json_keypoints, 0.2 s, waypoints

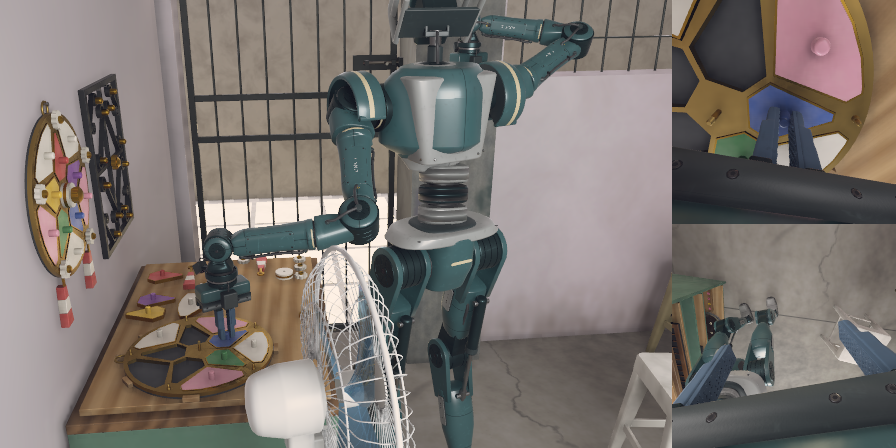R 285 -304 455, 0 0 -100, 0 -100 0, 110. L -68 601 45, -1 0 -100, 8 -100 0, 12. Base. Camera -1289 934 753, 84 -42 -34, -45 -89 -1
{"right": {"points": [284.6, -303.9, 575.0, 284.7, -238.9, 455.0, 284.6, -368.9, 455.0]}, "left": {"points": [-67.8, 601.0, 165.1, -67.1, 585.1, 45.1, -69.7, 616.6, 45.1]}, "base": [0.0, 0.0, 0.000]}

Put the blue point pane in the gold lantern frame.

{"right": {"points": [284.6, -303.8, 575.0, 284.7, -238.8, 455.0, 284.6, -368.8, 455.0]}, "left": {"points": [-68.6, 600.6, 164.1, -67.5, 578.7, 44.1, -71.1, 622.2, 44.1]}, "base": [-0.1, 0.0, 0.000]}
